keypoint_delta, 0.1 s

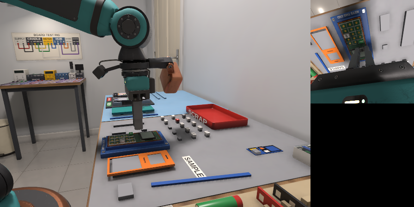R -48 158 440, 1 100 0, -23 0 97, 14. Camera 211, -1 24 97, 100 2 0

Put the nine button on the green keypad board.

R464502465499500503501500494
